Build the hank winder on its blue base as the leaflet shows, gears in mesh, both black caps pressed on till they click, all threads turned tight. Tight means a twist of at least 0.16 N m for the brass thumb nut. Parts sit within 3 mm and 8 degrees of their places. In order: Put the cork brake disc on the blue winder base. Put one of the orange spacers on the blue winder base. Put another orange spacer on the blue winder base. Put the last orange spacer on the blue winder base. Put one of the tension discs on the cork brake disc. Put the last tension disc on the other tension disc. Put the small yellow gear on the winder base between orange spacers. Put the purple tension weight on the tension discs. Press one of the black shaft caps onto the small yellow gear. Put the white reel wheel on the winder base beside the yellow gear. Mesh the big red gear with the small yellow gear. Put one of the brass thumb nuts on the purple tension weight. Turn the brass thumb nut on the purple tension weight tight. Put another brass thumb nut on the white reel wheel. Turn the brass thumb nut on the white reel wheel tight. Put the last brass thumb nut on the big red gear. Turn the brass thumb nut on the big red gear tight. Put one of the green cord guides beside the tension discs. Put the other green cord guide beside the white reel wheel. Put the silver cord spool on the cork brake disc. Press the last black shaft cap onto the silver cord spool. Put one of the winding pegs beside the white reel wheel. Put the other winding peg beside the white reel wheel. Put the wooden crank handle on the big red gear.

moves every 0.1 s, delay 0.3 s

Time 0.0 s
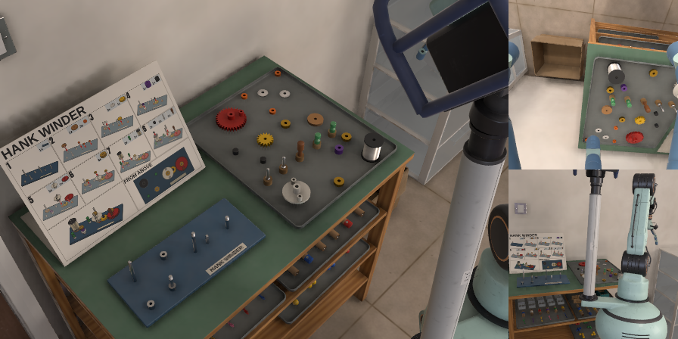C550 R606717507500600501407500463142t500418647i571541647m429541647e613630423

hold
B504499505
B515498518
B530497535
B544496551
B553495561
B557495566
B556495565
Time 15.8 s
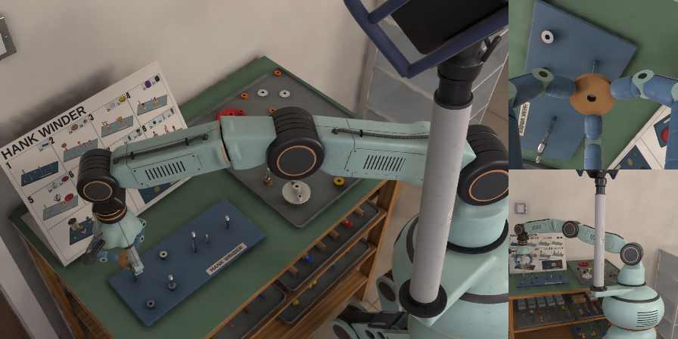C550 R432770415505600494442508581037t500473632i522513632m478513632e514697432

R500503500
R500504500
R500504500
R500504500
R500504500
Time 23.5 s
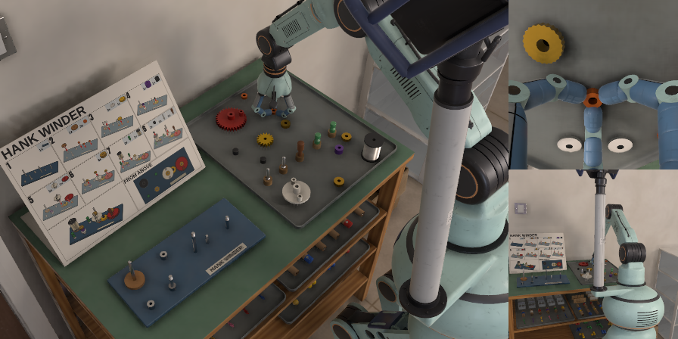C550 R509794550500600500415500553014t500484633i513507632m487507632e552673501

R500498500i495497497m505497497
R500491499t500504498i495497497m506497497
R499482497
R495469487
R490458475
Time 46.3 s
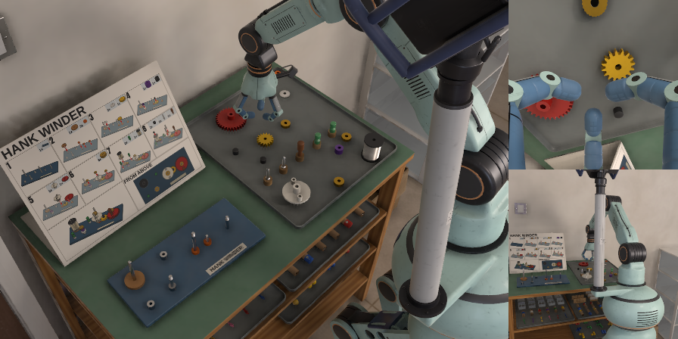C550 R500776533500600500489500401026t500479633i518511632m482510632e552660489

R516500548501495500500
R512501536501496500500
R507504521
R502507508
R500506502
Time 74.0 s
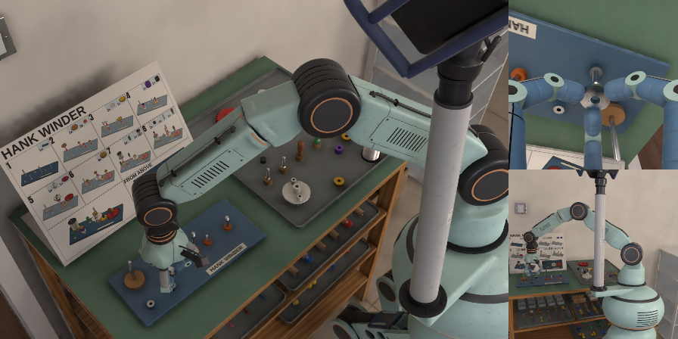C550 R453777411500600500415500448023t500482632i518510632m482510632e526670432

R501502499
R501502499501500499500
R501502499
R500503499500500499500
R500504500
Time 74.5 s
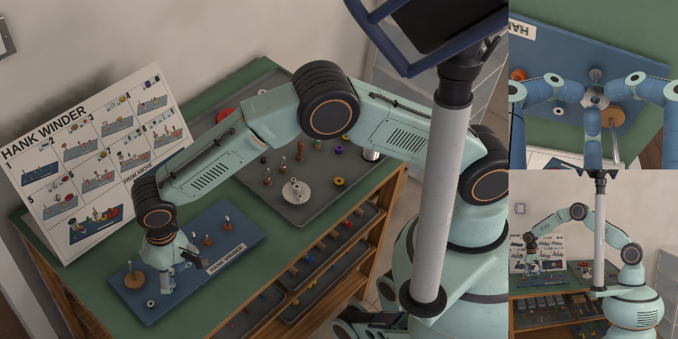C550 R454777411501600501415501448023t500482632i518510632m482510632e526671432

R500504500
R500503500
R500503500
R500504500
hold
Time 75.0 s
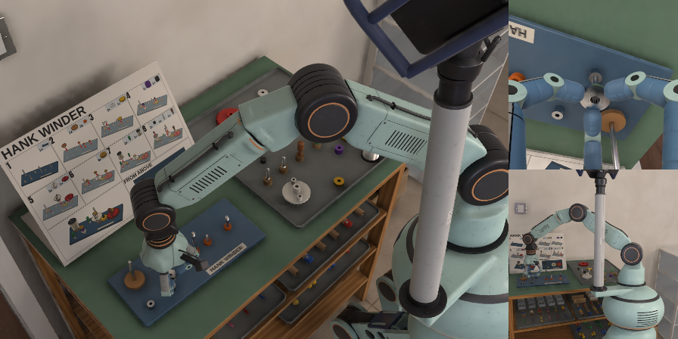C550 R454779411502600501415502448023t500482632i518510632m482510632e525672431

hold
hold
R500503500
R500508500
R500514500
R500516500m506499497
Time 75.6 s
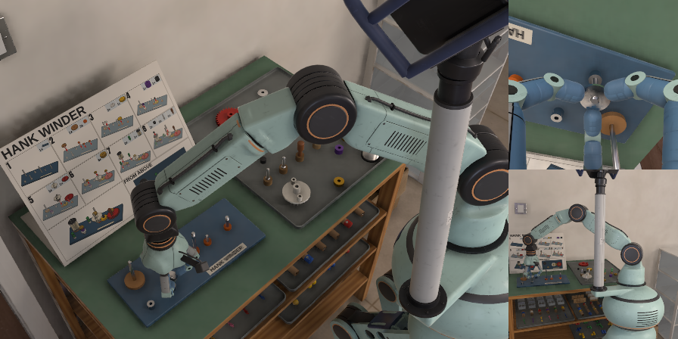C550 R454780411502600501415502448023t500482632i518510632m482510632e524673431

R500514500t500501500
R500510500
hold
hold
R500500500
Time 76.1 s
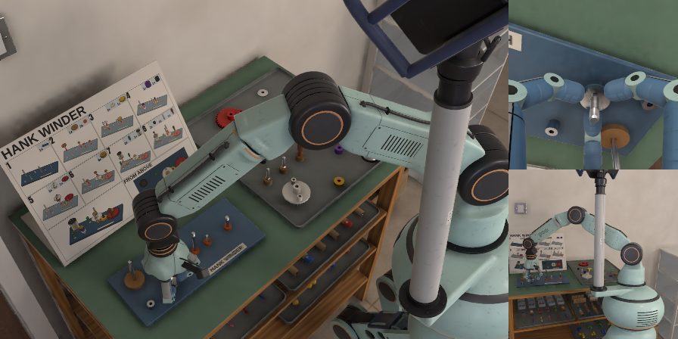C550 R454786411502600501415502448023t500482632i518510632m482510632e522676431

hold
Rt500500499i496500498m504499498
Rt500500499i498500499m502500499
R500499500t500499500i501501500m499501500
R500498500t500497501i503502500m497502500
R500497500t500494501i505503500m495503500
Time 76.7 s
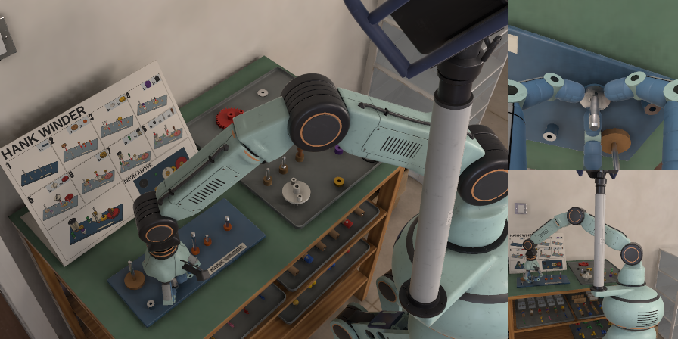C550 R454788411502600501415502448023t500482632i518510632m482510632e522677431

R500490501t500490501i506504500m494504500
R501481503
R505468513500498500500t500495500
R508459526500497500500i501501501
R513462542500496500500
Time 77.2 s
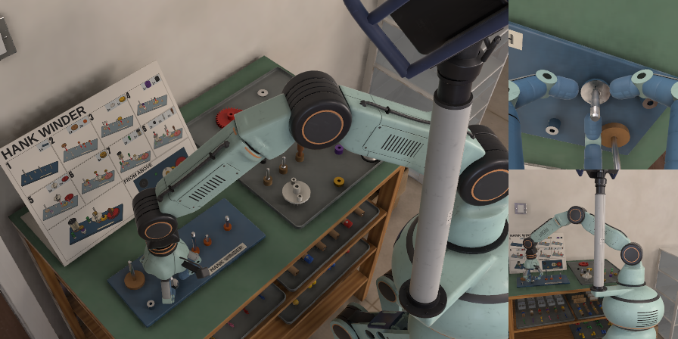C550 R454785411502600501415502448037t500474633i523513632m477513632e523676431

R517472553500495500500
R518485558500494500500
R519495560500494499500
R519499561500494499500
R519500561500494500500
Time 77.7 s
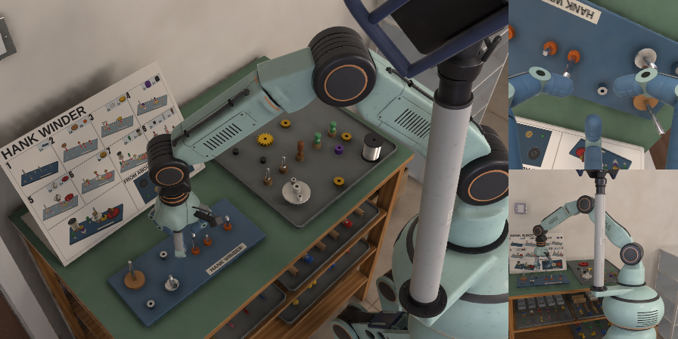C550 R460767431501600501419501442042t500471633i525515633m475514632e532661441

R519500560500494500500
R519500560501494500500
R519500561501494500500
R519500561500494500500
R519500560500495500500
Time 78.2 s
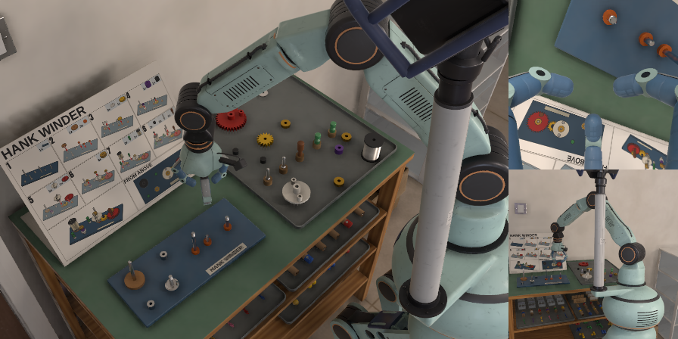C550 R470767464501600500426501433042t500471633i525515633m475514632e540655456

R519500560501494500500
R519500561501494500500
R519500560500494499500
R519500560500494499500
R519500560501494500500
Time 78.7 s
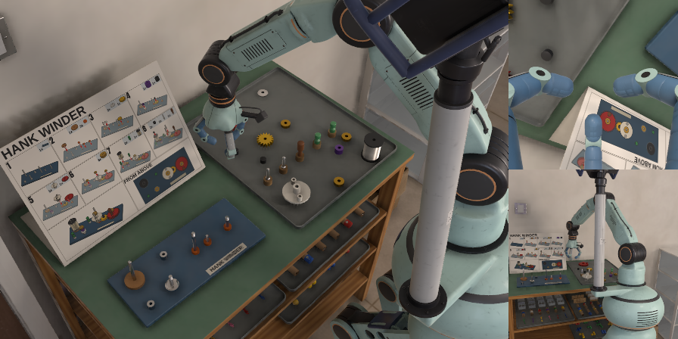C550 R480767497500600500434500425042t500471633i525515633m475514632e546654470

R519500560501494501500
R519501561500494500500
R519502561500494500500
R519506561501494500500
R519517559501495500500
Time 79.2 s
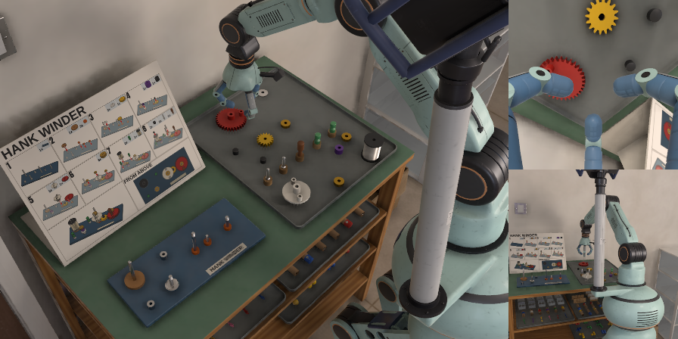C550 R490767530500600500443500418042t500471633i525515633m475514632e549659484

R518529557501495500500
R515539549501495500500
R511541537501496500500
R506532520
R502522508
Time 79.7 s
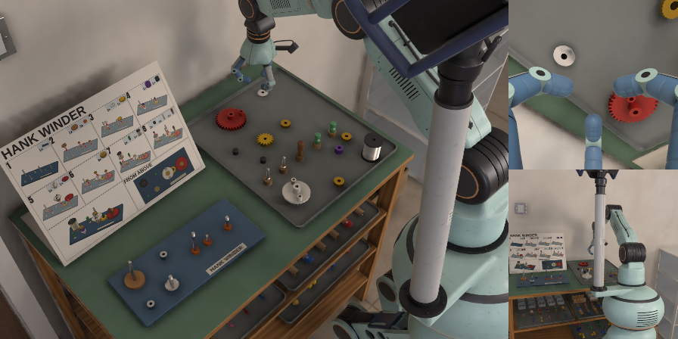C550 R499776562500600500452500412042t500471633i525515633m475514632e551674501

R500511501
hold
R499500500500500501500
hold
hold
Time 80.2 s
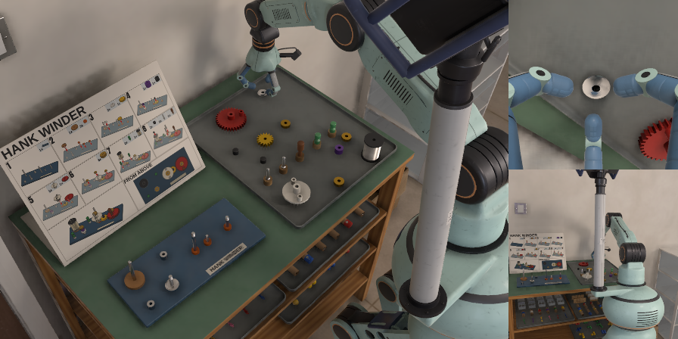C550 R502789570501600500454500411042t500471633i525515633m475514632e550687509

R500506499
R500511499
R500513499
R500511500
R500507500
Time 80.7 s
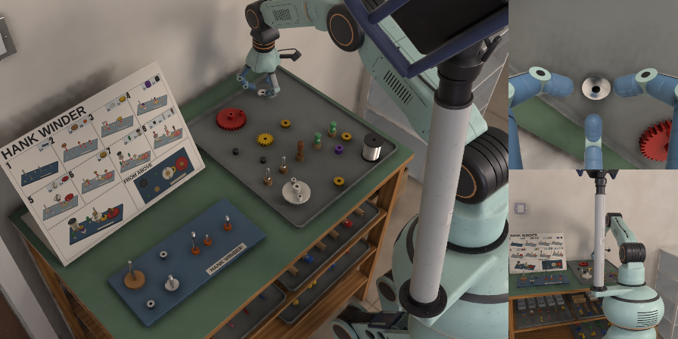C550 R502790570500600500454500411042t500471633i525515633m475514632e550688509

hold
hold
Rt500506500i496497500m504498500
hold
hold
Rt500503500i496498500m504498500
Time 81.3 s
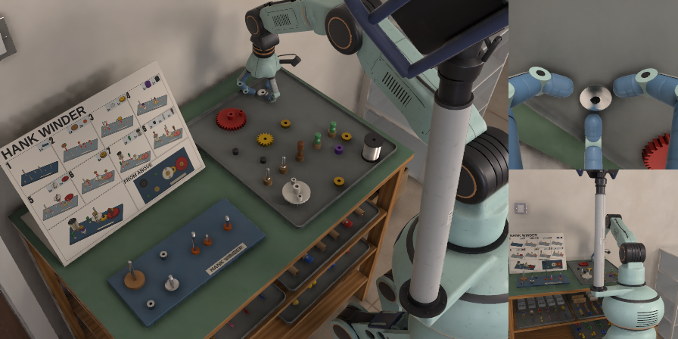C550 R502794570500600500454500411042t500471633i525515632m475514632e550690510

Ri496498500m504498500
Rt500498500i496498500m504498500
Rt500497500i496498500m504497500
Rt500499500i499500500m500499500
Rt500503499i497498498m503498498
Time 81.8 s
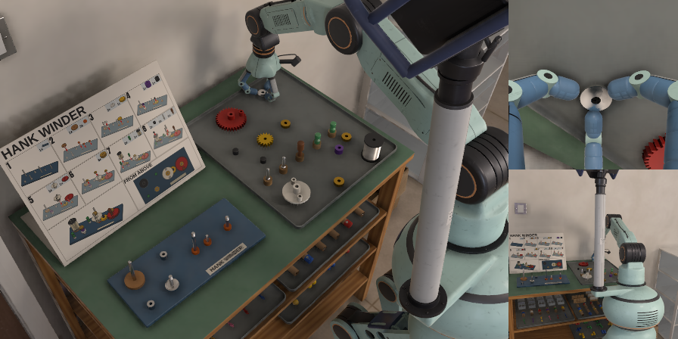C550 R502794570500600500454500411030t500477632i520512632m481512632e550690510

Rt500504498i496498497m504498497
R500497500t500504499i495498498
R500488499
R497475492t500502500m504499499
R493462481i496498498m504498499
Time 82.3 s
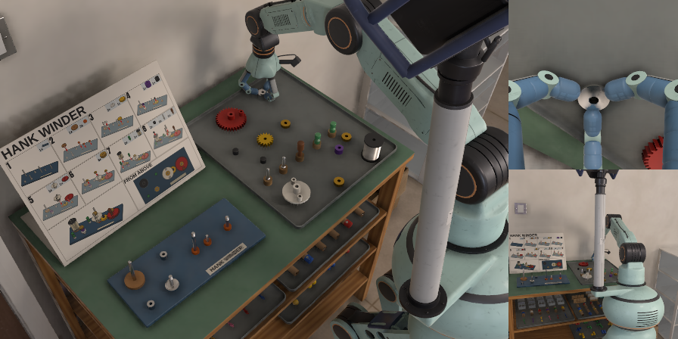C550 R501794570500600500454500411026t500478631i518510632m482509631e550690510

R489454467t500503498i495498497m505498498
R485453453t500504498i494497497m506497497
R483461444
R481473440499499499500
R480485439i494497496
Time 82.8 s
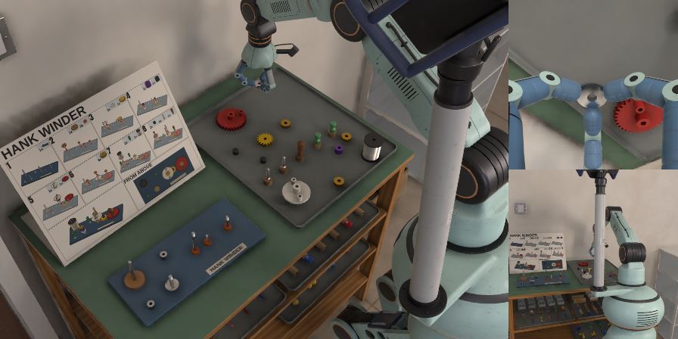C550 R499779562499600500454500411024t500479632i517509632m483509632e551677503

R481495440
R481499440
R481500439
R481500439500499500500
R481500439
